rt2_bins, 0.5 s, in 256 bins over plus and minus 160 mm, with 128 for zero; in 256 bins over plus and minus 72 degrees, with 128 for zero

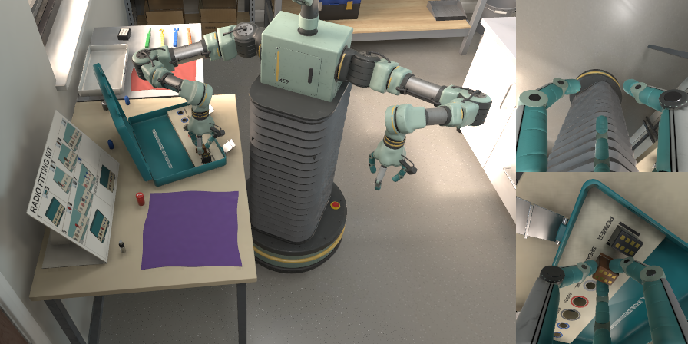R 350 -253 46, 1 -2 -100, 75 -67 2, 20, tips 0 -15 146, 16 10 146, -16 10 146. L 354 386 173, 0 0 -100, 100 -10 0, 64, tips 0 40 147, 34 -20 147, -34 -20 147. Base. Camera 1424 418 1259, -63 -26 -73, -40 92 2

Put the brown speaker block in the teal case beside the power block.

0 128 128 128 128 128 128 195 128 116 130 142 135 132 113 134 132 128 128 128 128 128 128 140 128 128 128 128 128 128 128 128 128 128 128 128
